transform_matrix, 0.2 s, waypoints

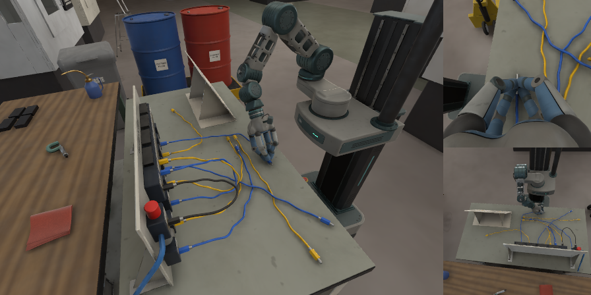R 367 81 33, -7 62 -78, 76 -48 -45, 2, tips 0 -6 158, 11 0 158, 0 15 160, -14 0 160. Base. Camera 693 653 632, -18 -74 -65, -96 28 -6
matrix: 0.651 0.757 -0.066 0.367 0.619 -0.477 0.624 0.081 0.440 -0.447 -0.779 0.033; gripper: 0.002; thumb: 0.000 -0.006 0.158; index: 0.011 0.000 0.158; middle: 0.000 0.015 0.160; ring: -0.014 0.000 0.160
base: 0.000 0.000 0.000

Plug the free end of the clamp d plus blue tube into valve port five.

matrix: 0.650 0.757 -0.066 0.367 0.619 -0.477 0.624 0.081 0.441 -0.447 -0.779 0.034; gripper: 0.000; thumb: 0.000 0.021 0.138; index: -0.028 0.000 0.126; middle: 0.000 -0.029 0.126; ring: 0.030 0.000 0.125
